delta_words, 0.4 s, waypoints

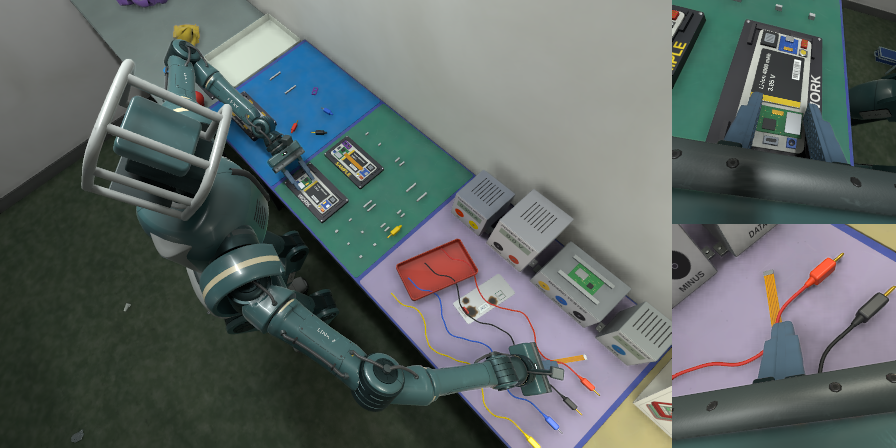R 396 1094 80, 76 64 11, 14 0 -99, 0. L -237 1081 636, 52 57 -64, -78 0 -63, 44. Base. Camera 1110, -11 91 41, 99 12 0

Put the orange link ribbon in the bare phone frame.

R left 15 down 1 near 3 tipaway 0 L down 1 tipaway 0 close 5 B500500500
